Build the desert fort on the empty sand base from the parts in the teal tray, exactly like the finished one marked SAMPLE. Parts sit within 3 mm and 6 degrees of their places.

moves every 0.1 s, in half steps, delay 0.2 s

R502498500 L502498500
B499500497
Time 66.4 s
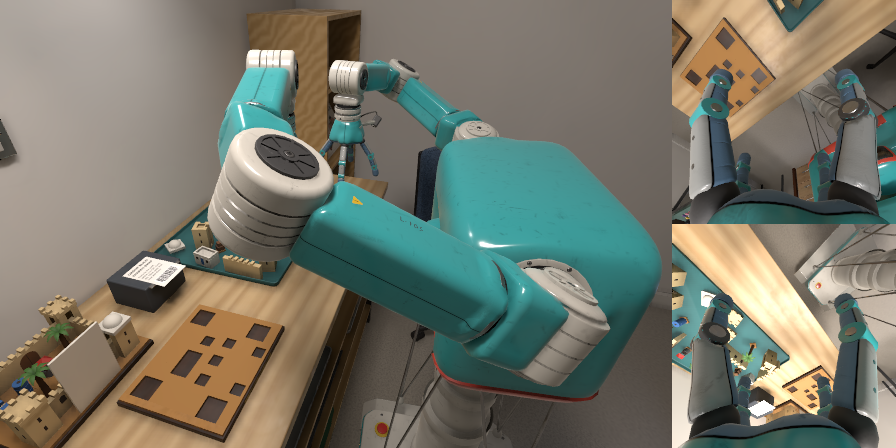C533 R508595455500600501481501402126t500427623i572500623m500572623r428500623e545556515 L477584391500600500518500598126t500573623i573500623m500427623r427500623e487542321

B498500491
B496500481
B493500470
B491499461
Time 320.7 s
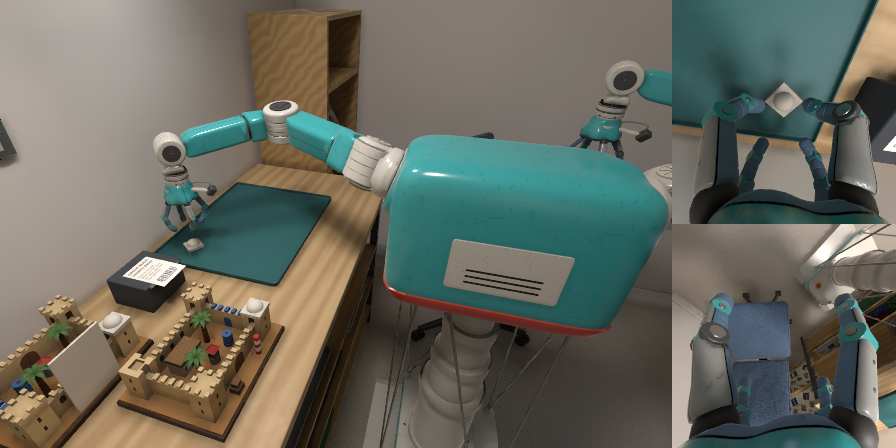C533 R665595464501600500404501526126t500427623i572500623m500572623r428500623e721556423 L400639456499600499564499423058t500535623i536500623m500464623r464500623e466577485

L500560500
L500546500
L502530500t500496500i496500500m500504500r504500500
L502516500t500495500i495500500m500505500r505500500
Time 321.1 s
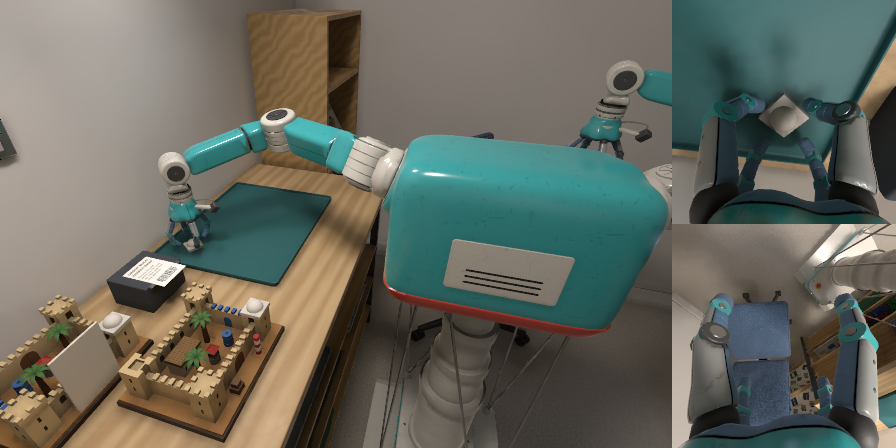C533 R665595464501600500404501526126t500427623i572500623m500572623r428500623e721556423 L400652456500600499564499423058t500535623i536500623m500464623r464500623e465582484

L500508500m500505500r505500500
Lt500495500i495500500m500505500r505500500
Lt500495500i495500500m500505500r505500500
L500498498t500495500i495500500m500505500r505500500
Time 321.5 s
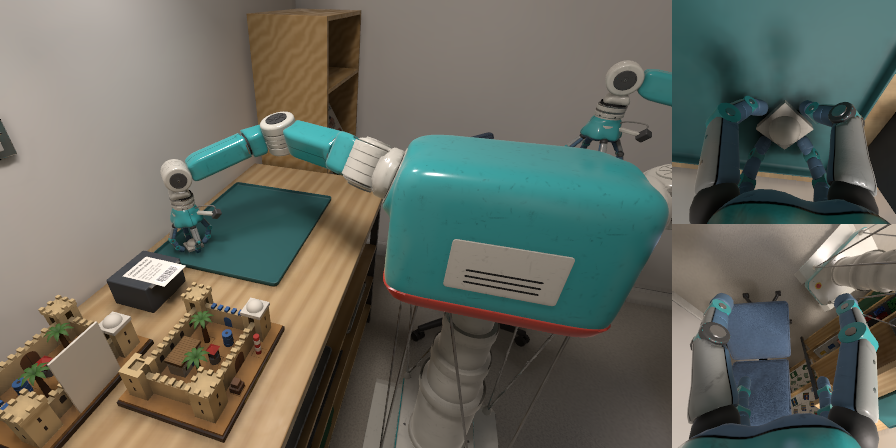C533 R665595464501600500404501526126t500427623i572500623m500572623r428500623e721556423 L400656456499600499564499423049t500531623i531500623m500469623r469500623e465584484

Lt500495500i495500500m500505500r505500500
Lt500501500i495500500m500501500r501500500
Lt500497499i496500499m500506498r505500499
Lt500493497i491500496m500511496r510500496
Lt500489496i487500494m500515494r515500494
L500494498i487500495
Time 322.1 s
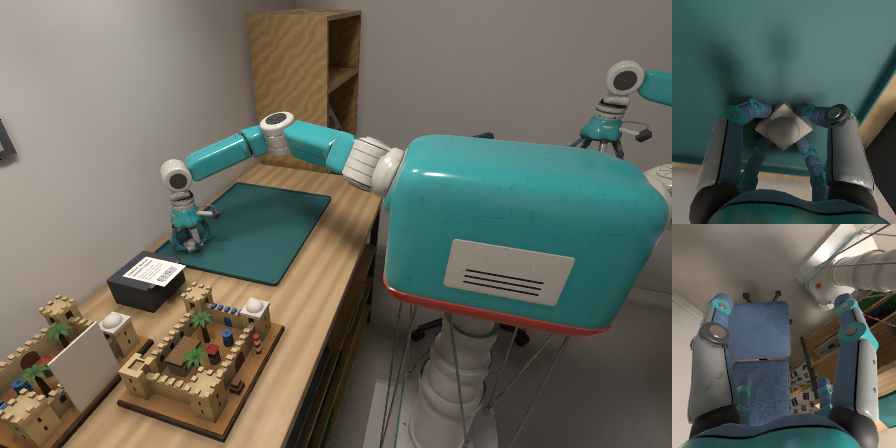C533 R665595464501600500404501526126t500427623i572500623m500572623r428500623e721556423 L400656456499600499564499423040t500527623i527500623m500473623r473500623e465584484

L500476498t500491497r513500495
L499454496
L502422488500498500500e502472504
L502394471500494500500e502464502
L505386449500492500500
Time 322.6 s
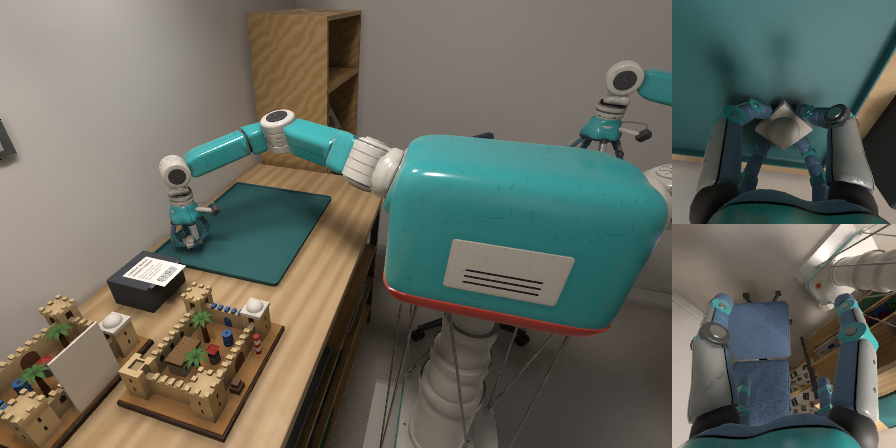C533 R665595464501600500404501526126t500427623i572500623m500572623r428500623e721556423 L400651455499600499564499423039t500526623i526500623m500473623r474500623e465582485

L509394426500490500500
L512408408500486500500
L513422396500484500500
L513436385500484498500
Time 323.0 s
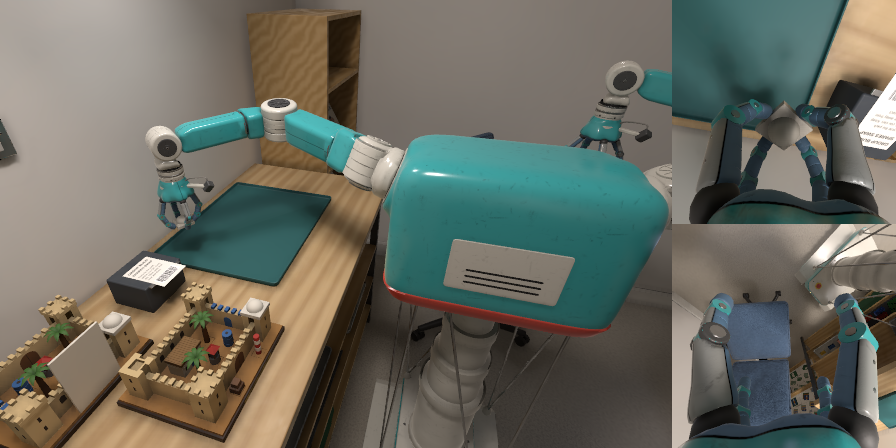C533 R665595464501600500404501526126t500427623i572500623m500572623r428500623e721556423 L401629445499600498568499427039t500526623i526500623m500473623r474500623e464573483

L515448379500482498500
L516460375500482500500
L518470373500482500500
L518478373500480500500
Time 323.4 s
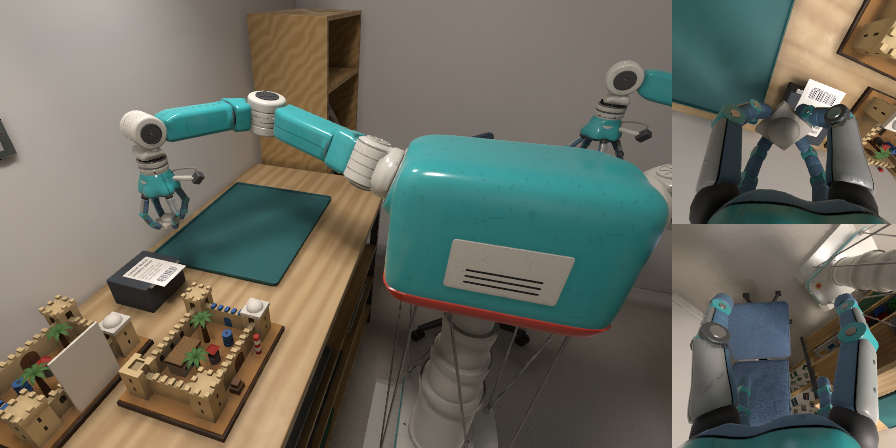C533 R665595464501600500404501526126t500427623i572500623m500572623r428500623e721556423 L405615422500600498577499436039t500526623i526500623m500473623r474500623e457567473

L516486371500480500500
L516496371500480500500
L518506371500480500500
L516516373498480500500
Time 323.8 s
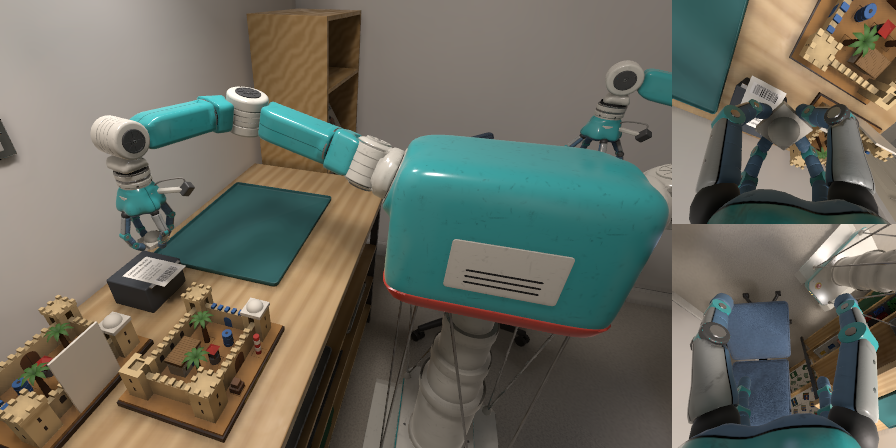C533 R665595464501600500404501526126t500427623i572500623m500572623r428500623e721556423 L409610395500600499585500448039t500526623i526500623m500473623r474500623e449561456

L516524375498482500500
L517538379500482502500
L516552387500482502500
L512568408498486500500e508504404
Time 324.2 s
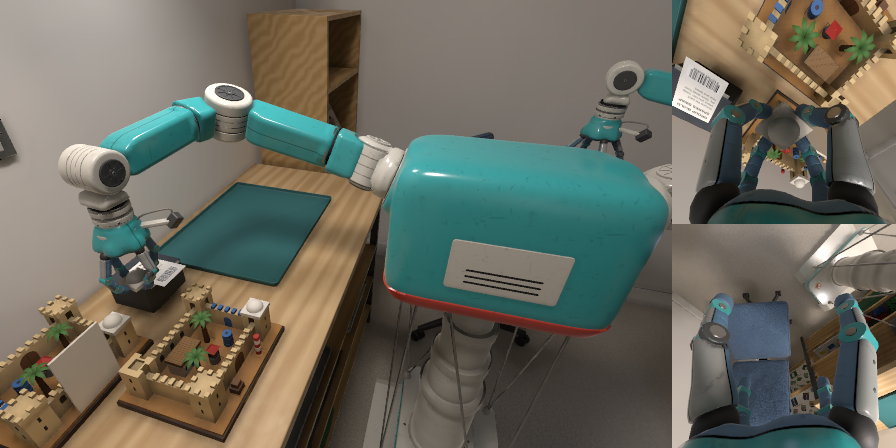C533 R665595464501600500404501526126t500427623i572500623m500572623r428500623e721556423 L413613367500600499592499461039t500526623i526500623m500473623r474500623e445556433

L507578432498490500500e508514422
L503564461
L502546484
L501522496498498500500
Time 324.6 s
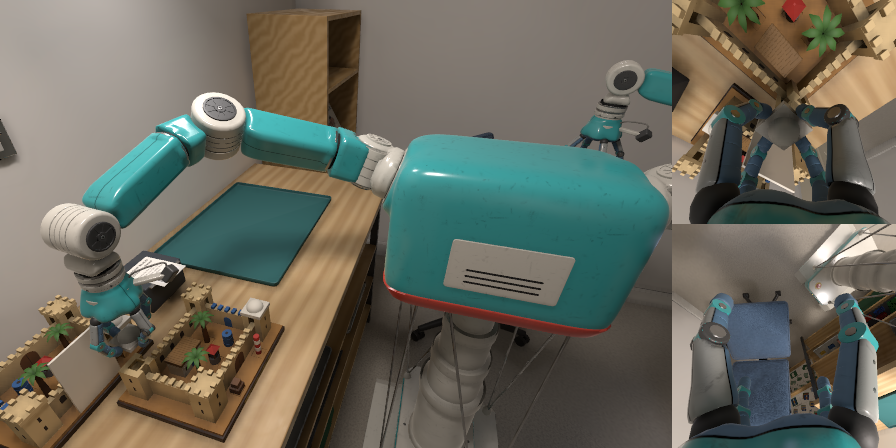C533 R665595464501600500404501526126t500427623i572500623m500572623r428500623e721555423 L416627347500600499596500471039t500526623i526500623m500473623r474500623e447557411

hold
L500498500
hold
hold
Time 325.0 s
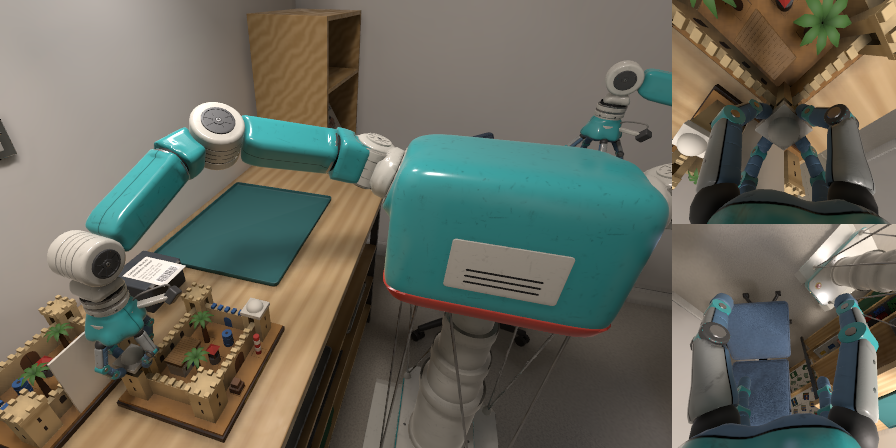C533 R665595464501600500404501526126t500427623i572500623m500572623r428500623e721556423 L417634345500600498596500472039t500526623i526500623m500473623r474500623e447560408

L500502500
L500508498500500498500
L502514498
L500516500
hold
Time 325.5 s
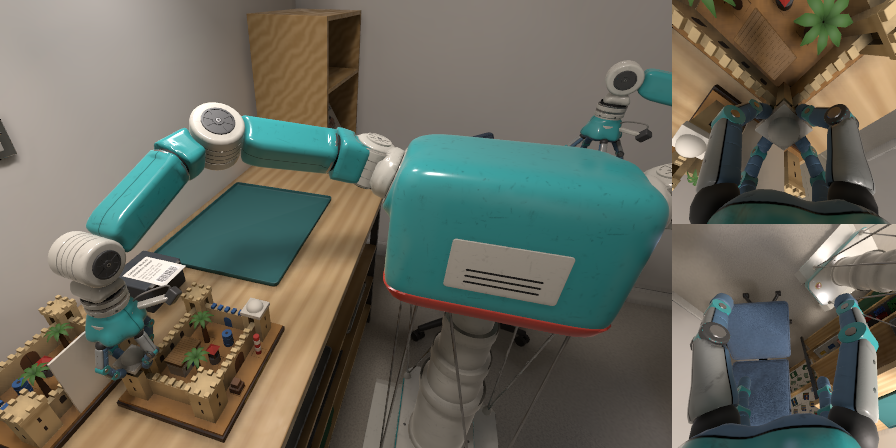C533 R665595464501600500404501526126t500427623i572500623m500572623r428500623e721555423 L417635345500600498596499472039t500526623i526500623m500473623r474500623e447560408

L500502500
hold
hold
hold
L500500500t500493498i491501497m500510497r510501497
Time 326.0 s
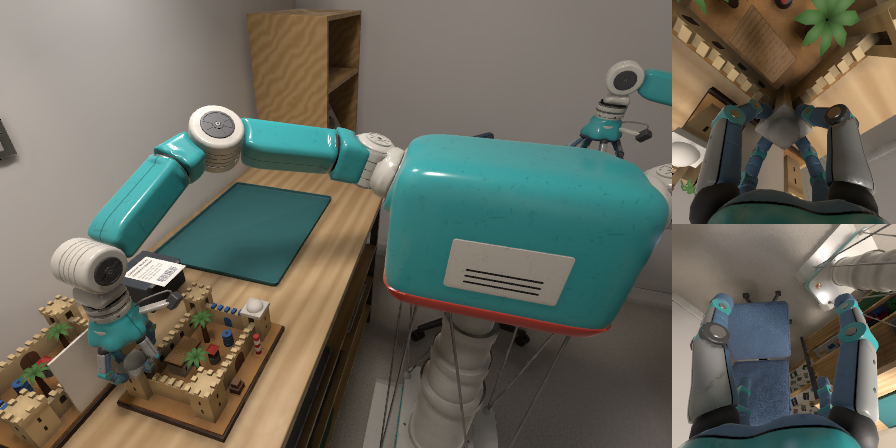C533 R665595464501600500404501526126t500427623i572500623m500572623r428500623e721555423 L417638345501600498596499472039t500526623i526500623m500473623r474500623e447561407

Lt500498499i497500499m500503499r503500499
Lt500501500i501500500m500499500r499500500
Lt500502500i502500500m500498500r498500500
Lt500503500i503500500m500497500r497500500
Lt500504500i504500500m500496500r496500500
Lt500507500i507500500m500493500r493500500
hold
Lm500496500
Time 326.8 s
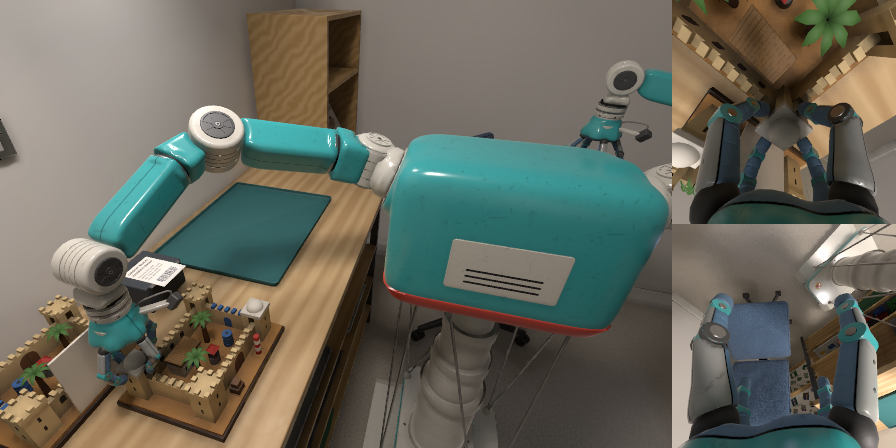C533 R665595464501600500404501526126t500427623i572500623m500572623r428500623e721556423 L417638345501600498596499472048t500530623i530500623m500469623r470500623e447561407

hold
L500494498
L500476498
L500452500t500505500i505500500m500496500r496500500
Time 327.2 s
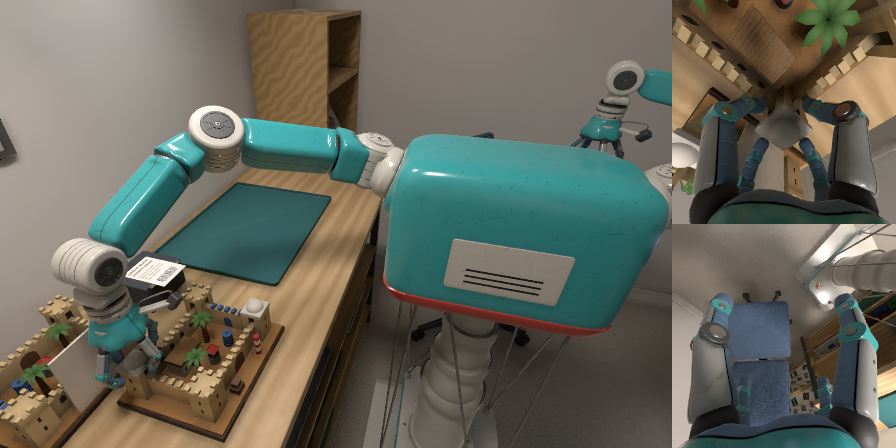C533 R665595464501600500404501526126t500427623i572500623m500572623r428500623e721555423 L417638345501600498596499472057t500535623i535500623m500465623r465500623e447561407

L504422503t500513500i513500500m500487500r487500500
L513402508502498500500t500521500i521500500m500479500r479500500
L540400525502496500500
L568412544500496500500i511500500
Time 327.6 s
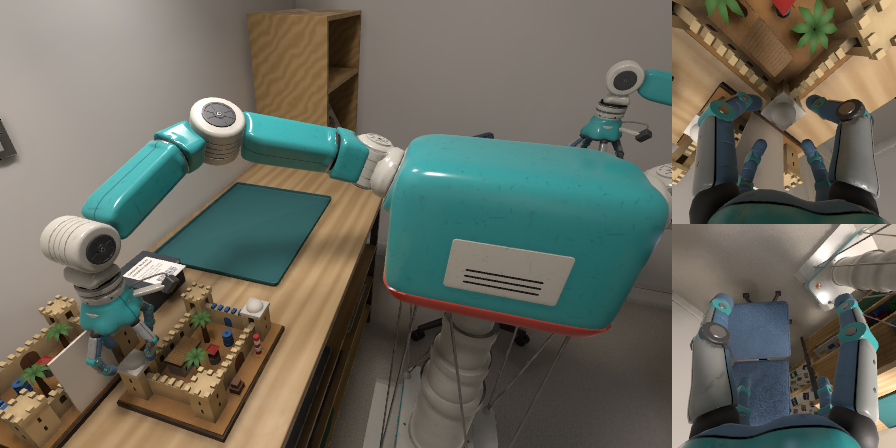C533 R665595464501600500404501526126t500427623i572500623m500572623r428500623e721555423 L418626345501600498596499472072t500543623i542500623m500458623r458500623e447558410

L591434561500496500500
L604452569500494500500
L612470572502492500500
L614484574502492498500
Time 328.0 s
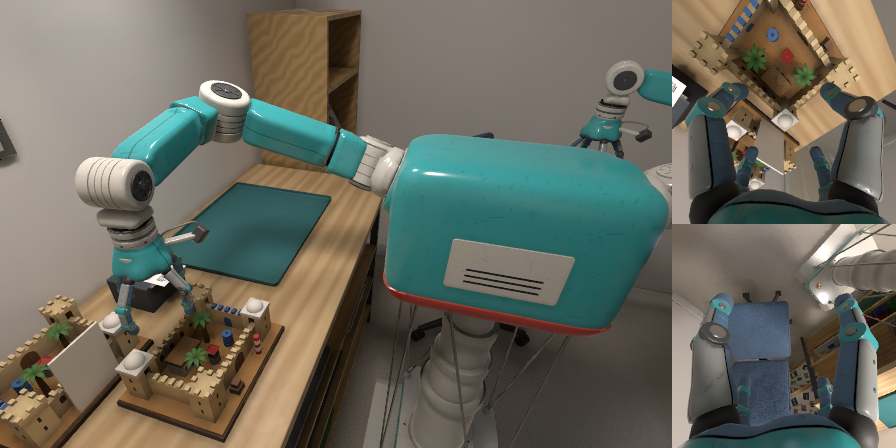C533 R665595464501600500404501526126t500427623i572500623m500572623r428500623e721555423 L433609356500600498597499476100t500557623i556500623m500444623r444500623e446553425

L606500571502494498500
L595512562502494498500
L568520544
L542524525
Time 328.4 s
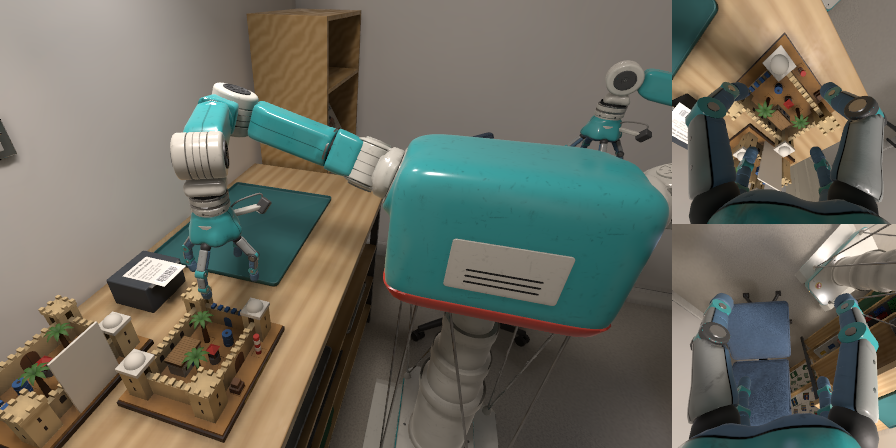C533 R665595464501600500404501526126t500427623i572500623m500572623r428500623e721555423 L456607372499600498598500481100t500557623i556500623m500443623r443500623e446557443

L517516510
hold
hold
hold
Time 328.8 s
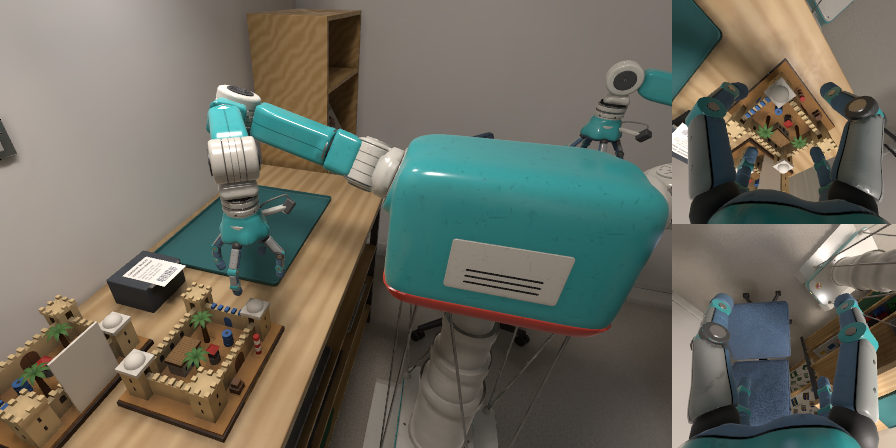C533 R665595464501600500404501526126t500427623i572500623m500572623r428500623e721555423 L463611377500600499598500482100t500557623i556500623m500443623r443500623e447559448

hold
hold
hold
hold
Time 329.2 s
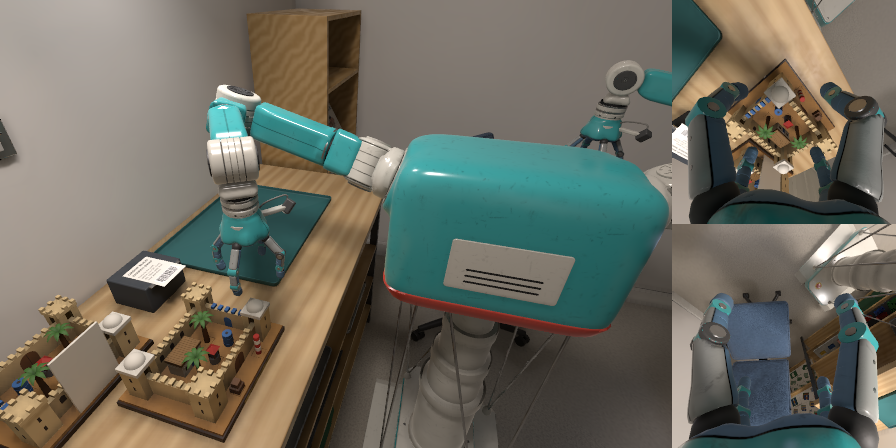C533 R665595464501600500404501526126t500427623i572500623m500572623r428500623e721555423 L463611377501600499598499482100t500557623i556500623m500443623r443500623e447559448

hold
hold
hold
hold
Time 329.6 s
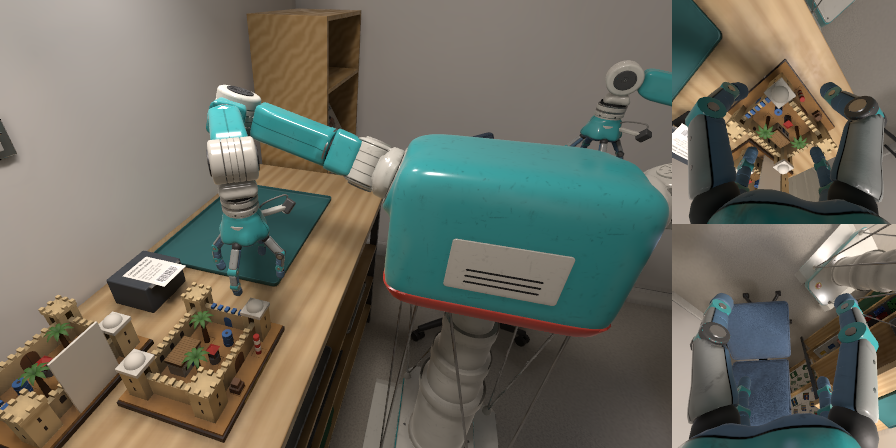C533 R665595464501600500404501526126t500427623i572500623m500572623r428500623e721555423 L463611377501600499598499482100t500557623i556500623m500443623r443500623e447559448

done
